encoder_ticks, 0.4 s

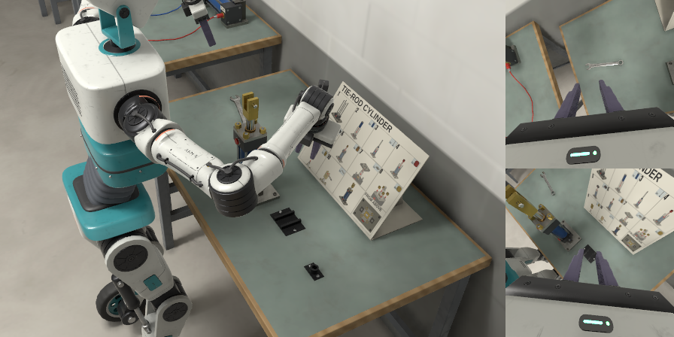R joints 117 80 -107 110 -67 75 -8, 441 -306 312, 21 40 -89, 62 -76 -20, 30. L joints 104 74 -90 116 -98 90 31, 465 369 310, 33 10 -94, -17 -97 -16, 46. Torso joints 386. Base. Camera -240 -1309 1278, 35 67 -65, 89 -46 1
3385,2953,828,3298,1281,2898,1959,30,3231,2885,1024,3373,935,3071,2398,46,386,0,0,2048

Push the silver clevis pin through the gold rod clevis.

3463,2913,772,3339,1025,3003,2277,30,3233,2884,1025,3373,936,3072,2398,46,385,0,0,2048
